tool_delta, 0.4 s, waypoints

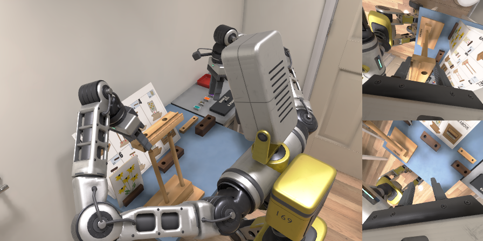R 88 581 846, -18 97 -18, -24 14 96, 42. L -149 557 582, 34 92 16, -77 18 61, 55. Base. Camera 1722, -3 64 77, 100 5 0

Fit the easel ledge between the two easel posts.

R500500500 L548499635499500500490
